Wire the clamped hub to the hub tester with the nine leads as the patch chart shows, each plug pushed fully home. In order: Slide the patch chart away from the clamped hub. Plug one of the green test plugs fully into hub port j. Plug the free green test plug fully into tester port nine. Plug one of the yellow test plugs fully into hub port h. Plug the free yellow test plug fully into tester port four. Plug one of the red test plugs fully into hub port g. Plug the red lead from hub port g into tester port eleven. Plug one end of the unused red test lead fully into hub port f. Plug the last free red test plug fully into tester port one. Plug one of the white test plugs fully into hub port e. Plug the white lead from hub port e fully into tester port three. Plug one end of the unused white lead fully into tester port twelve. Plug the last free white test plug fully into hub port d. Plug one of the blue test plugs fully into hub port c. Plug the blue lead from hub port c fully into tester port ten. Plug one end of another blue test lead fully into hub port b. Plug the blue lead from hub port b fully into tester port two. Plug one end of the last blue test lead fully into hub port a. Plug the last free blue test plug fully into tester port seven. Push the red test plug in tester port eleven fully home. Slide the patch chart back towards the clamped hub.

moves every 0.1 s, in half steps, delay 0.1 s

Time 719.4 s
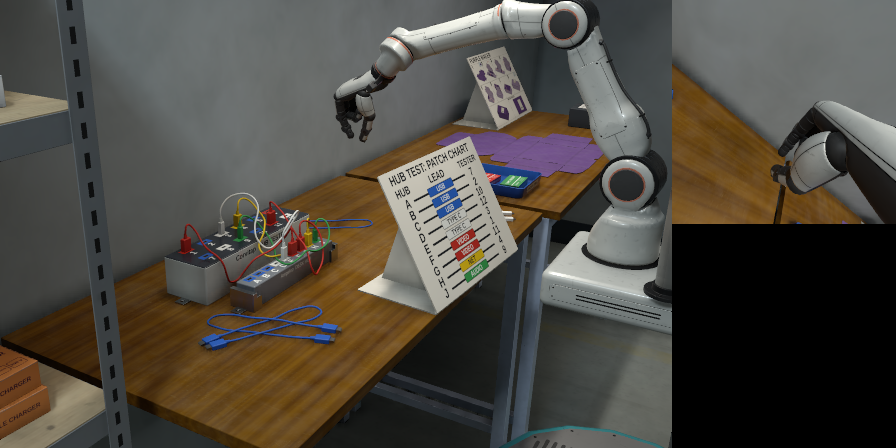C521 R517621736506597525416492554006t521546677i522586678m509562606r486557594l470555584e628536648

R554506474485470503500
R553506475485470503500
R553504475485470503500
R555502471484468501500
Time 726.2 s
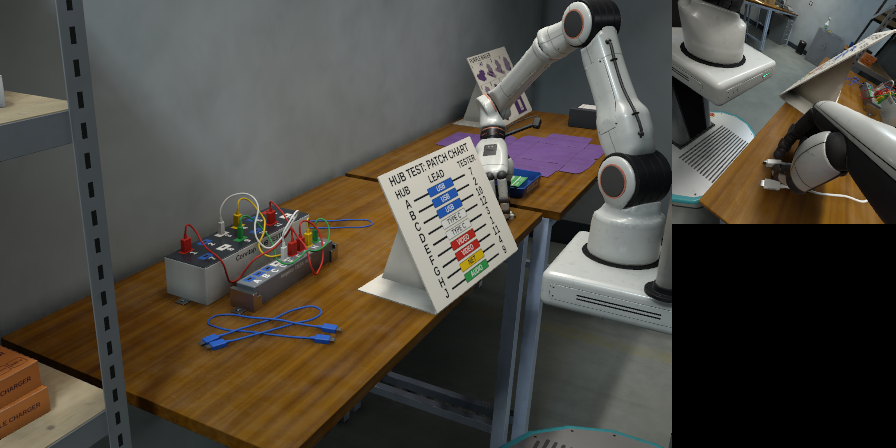C521 R611664704519598491461499408000t521548677i529575677m509562606r486557594l470555584e640540668

R502502503i500494498
Ri501495498
Ri501499499
Ri501501500
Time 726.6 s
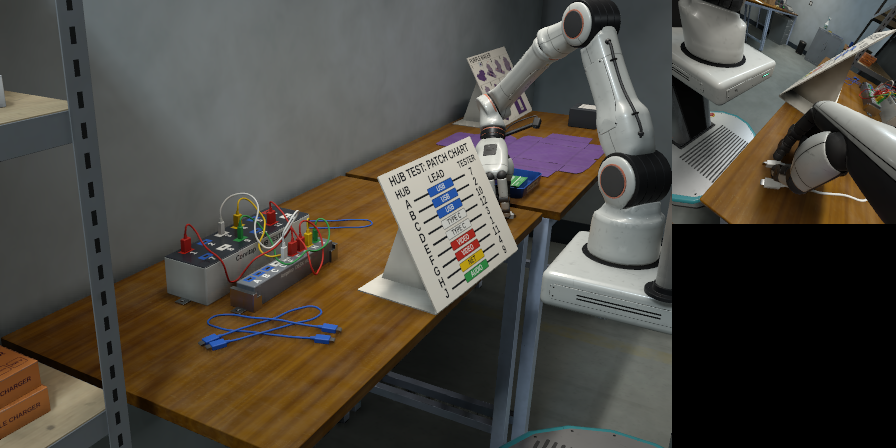C521 R611664705519598491461499408000t521547677i530573676m509562606r486557594l470555584e640540668

Rt500502500i499503501
Rt501507498i494500500m500500498r500500499l500500499
R501502502t501512497i495494498m500499495r500500496l501500496
R499502503t501515496i498488495
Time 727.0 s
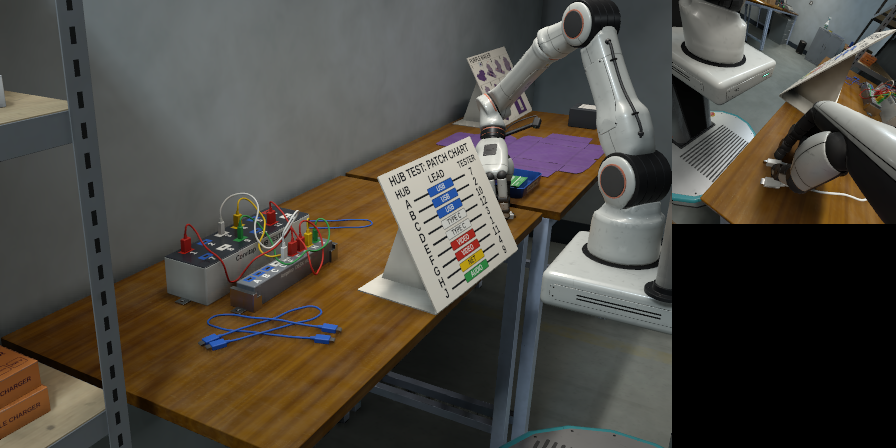C521 R611664705519598491461499408000t521550676i525576677m509562604r486557592l470555583e640541668

R499502503t501513497m500500495r500500496l501501496
R501500502i502487495m500500495r500500496l501501496
R501498502t500512497r500500496
R501488502m500500496r500501496l500501497
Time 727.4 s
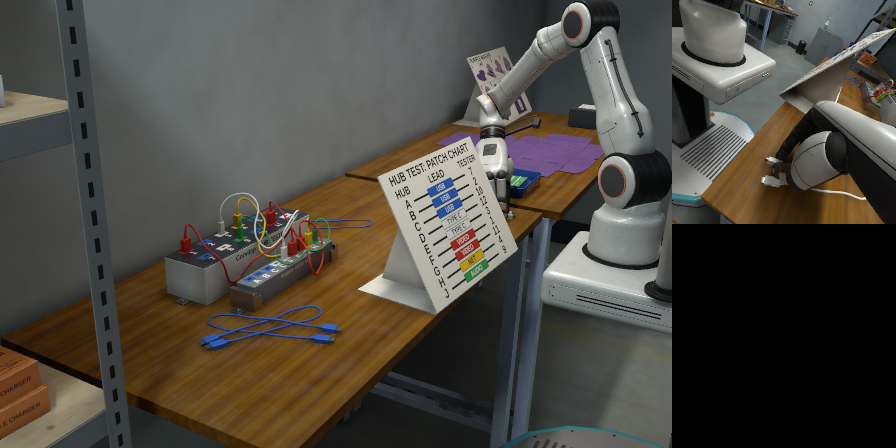C521 R611664706519598491461499408000t521550676i524575677m509561597r486557587l470556578e640541669

R502478499t500509497i501490496m500500496r499501496l500501497
R501480497t500508497i501492497m500500496r499501496l500501497
R501490497m500500496r499501496l500501497
Rm500501496
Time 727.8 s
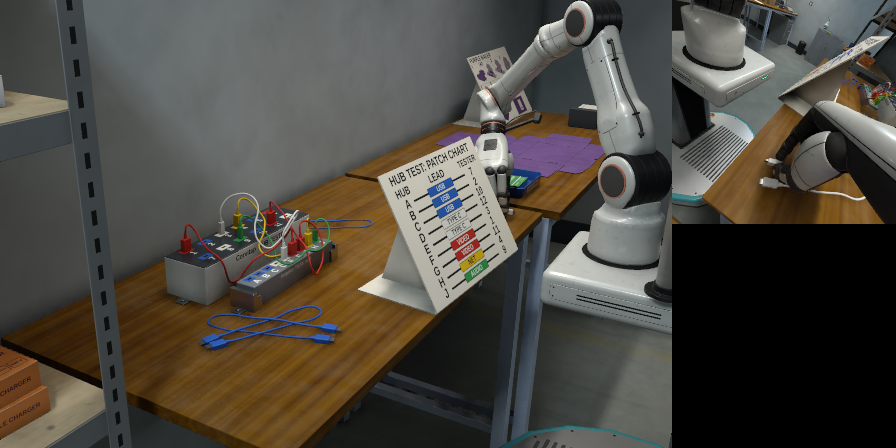C521 R611661706519598491461499408000t520549676i524575677m509562593r486558582l470558574e641540667

Rt500509498r500502498l500501498
Rm500502498l500501499
hold
Rt500509497r499502499
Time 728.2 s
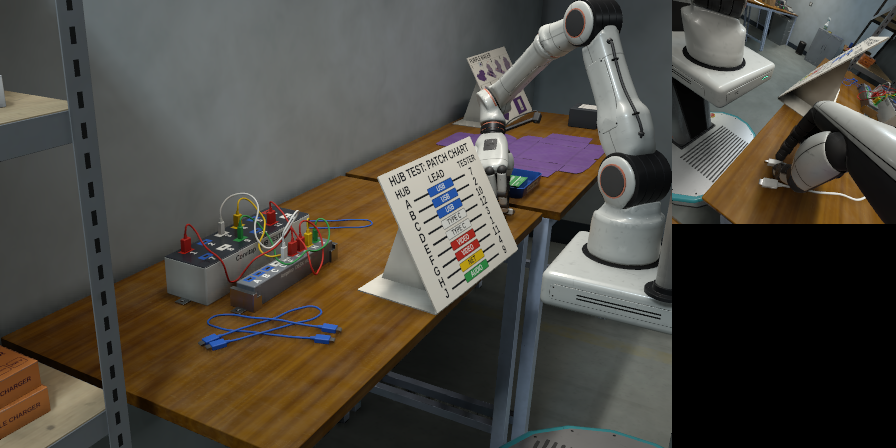C521 R611661706519598491461499408000t519549676i524575677m509564589r486560580l469559572e641540667

R499500498
hold
hold
R498478497501500502500
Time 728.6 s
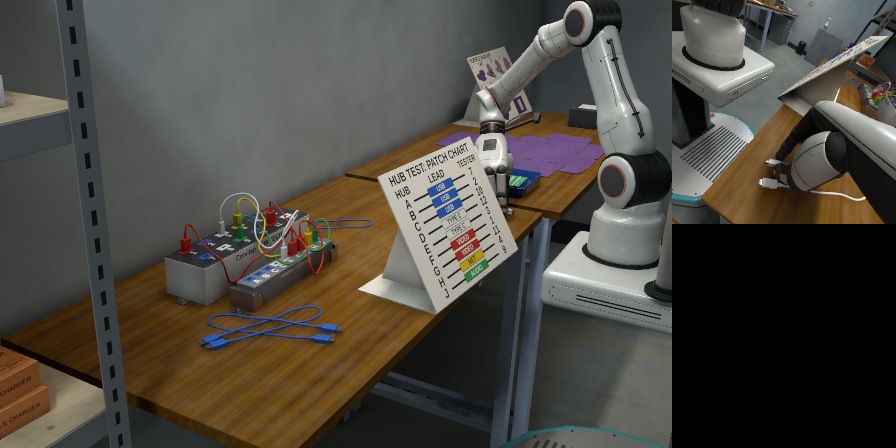C521 R611661705519598491461499408000t518549676i524575677m509564589r485561580l469559572e641540667

R488452493t500510498i501491497
R466420482502504503500
R444400473503506508500t500511497i502489496
R430390462504506509500t500512496i502488495
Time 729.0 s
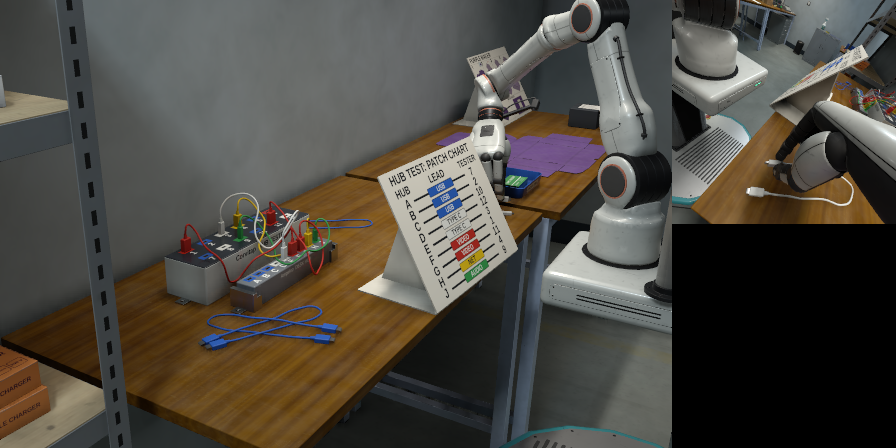C521 R603645702515599493459499409000t518550676i524574677m509564589r485561580l469559572e643535658

R424394457503508508500t500514496i502486494
R417402454503508508500t501515495i502485493
R410412451504508509500i502485494
R394444455503508512500t502516495
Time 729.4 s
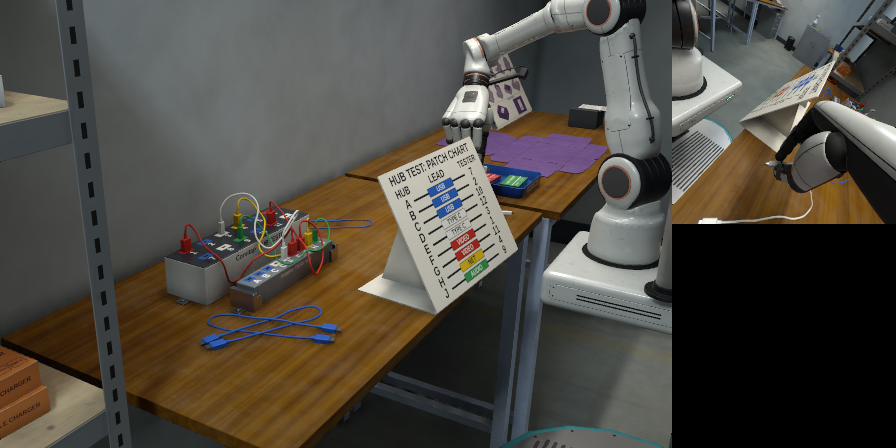C521 R585624693509599496454500411000t516550676i525573676m509564589r485561580l469559572e645531646

R378476461503510512500
R370494459503510512500
R371500453505508511500
R370506449506508513500
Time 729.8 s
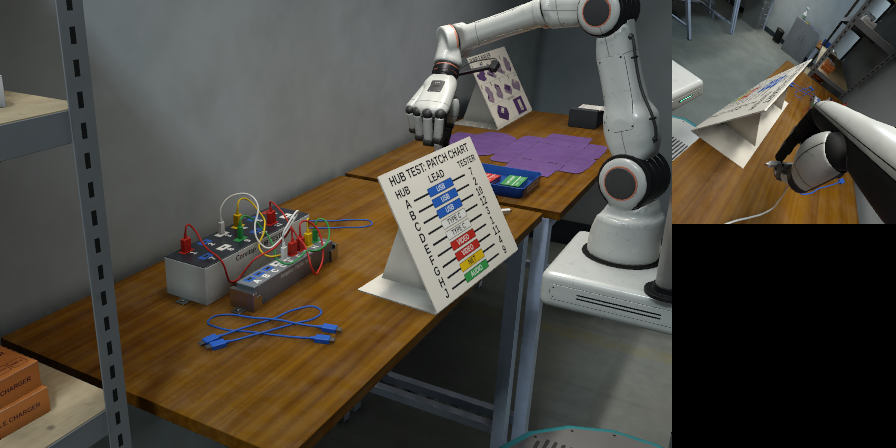C521 R557621684503600499449500414000t516550676i524573676m509564589r485561580l469559572e639532646

R371512446504508514500
R376522450504508514500
R373534452506506513500
R375538453505506511500
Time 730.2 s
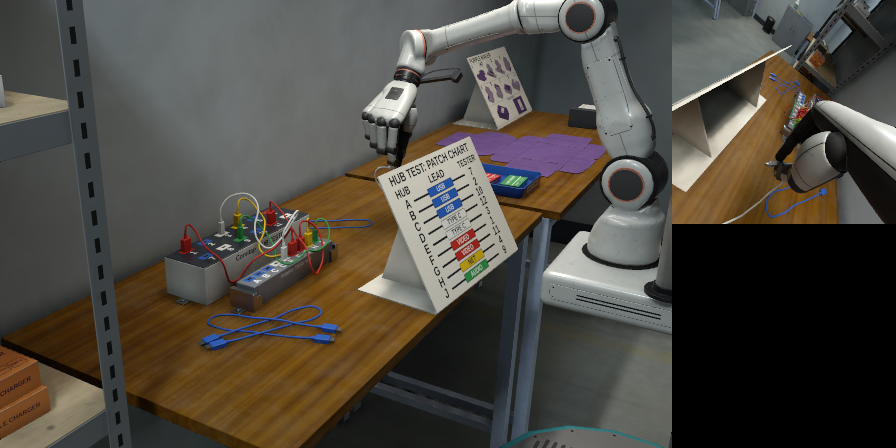C521 R529625673498600502445501417000t516550676i524573676m509564589r485561580l469559572e628536647

R376538450503506512500
R383532446504506514500
R390526438505506511500
R395524435505506511500
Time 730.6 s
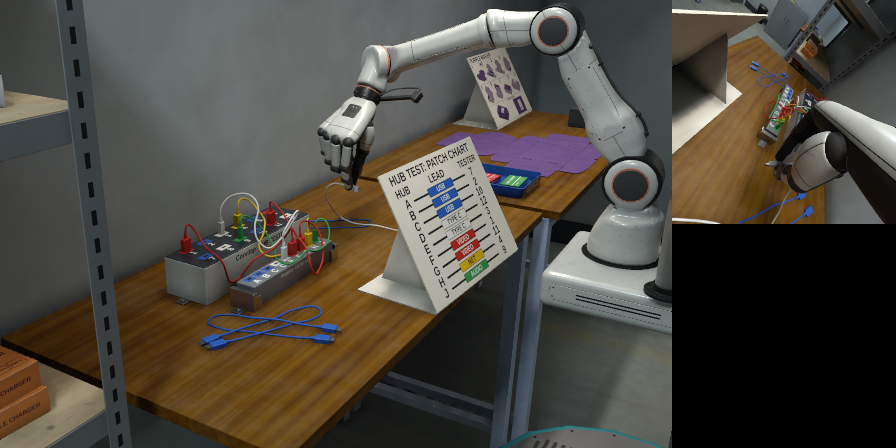C521 R502632661493600505441500419000t516550676i524573676m509564589r485561580l469559572e613543647

R401528441505504511500
R429532458
R461532478500502507500
R486520493500502507500
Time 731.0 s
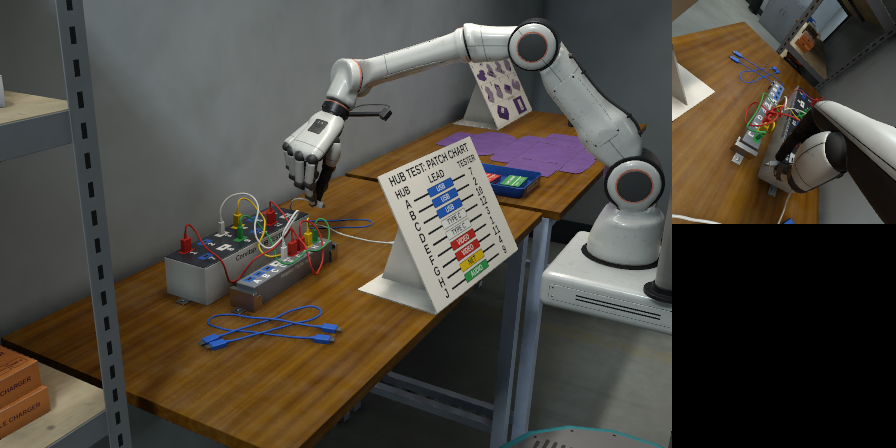C521 R486638652490599508440500420000t516550676i524573676m509564589r485561580l469559572e603550645

hold
hold
hold
hold
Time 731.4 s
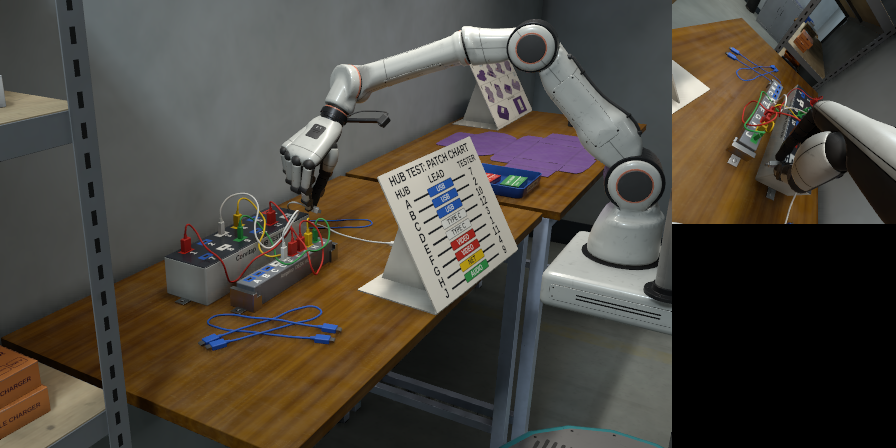C521 R485640652488599508439499421000t516550676i524573676m509564589r485561580l469559572e604549644

hold
R503498505
hold
hold
Rt501515496i502484494
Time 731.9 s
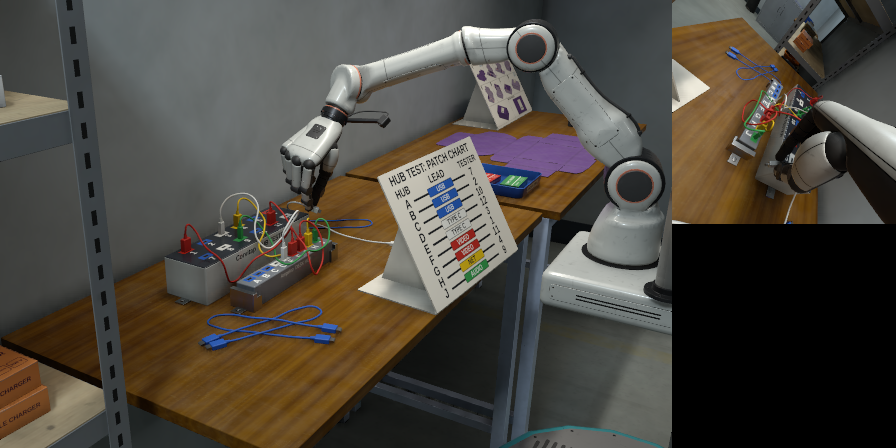C521 R485640652488599508439499421000t516550676i524573676m509564589r485561580l469559572e604549645

hold
R503500501
R503506501497506502500
R504516502492510503500
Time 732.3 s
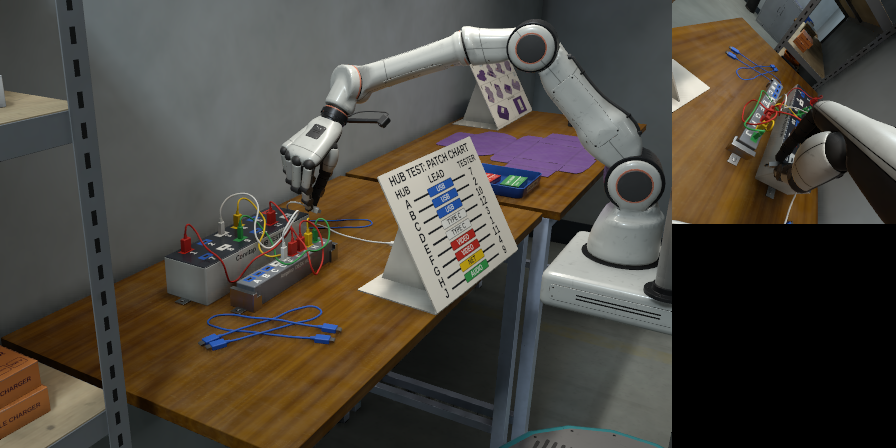C521 R485640652488599508439499421000t516549677i524572677m509564589r485561580l469559572e604549645

R502520503492510503500
R501520504493506500500
R501516502494502499500
R501520502498500497500
